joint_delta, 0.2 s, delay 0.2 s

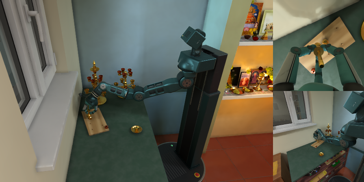R joints 26 62 48 24 -67 129, 711 -286 115, 21 -23 -95, -94 -33 -12, 14, tips 0 -16 152, 12 7 152, -14 8 152. Torso joints 519. Base. Camera 947 925 1019, -40 -76 -51, -89 45 3

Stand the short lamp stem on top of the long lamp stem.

R565439745517290545486t500511495i483491490m515492492 B500500500
